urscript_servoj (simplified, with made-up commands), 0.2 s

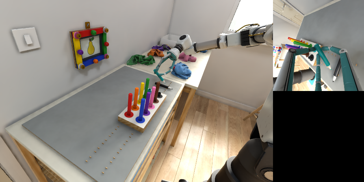R joints 19 80 -42 75 -35 66 -110, 497 -418 129, 27 75 -60, -14 -59 -80, 22, tips 0 -17 199, 16 9 199, -15 7 198. Torso joints 368. Base. Camera 234 390 529, 37 -75 -56, -86 -50 9
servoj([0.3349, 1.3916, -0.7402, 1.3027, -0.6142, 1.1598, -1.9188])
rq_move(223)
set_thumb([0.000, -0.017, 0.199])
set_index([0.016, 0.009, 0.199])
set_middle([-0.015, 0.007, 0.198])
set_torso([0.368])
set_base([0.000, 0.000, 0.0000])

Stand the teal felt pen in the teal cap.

servoj([0.2718, 1.3385, -0.6931, 1.2989, -0.4783, 1.2169, -2.1196])
rq_move(245)
set_thumb([0.000, -0.016, 0.198])
set_index([0.012, 0.006, 0.197])
set_middle([-0.011, 0.007, 0.197])
set_base([0.000, 0.000, 0.0001])
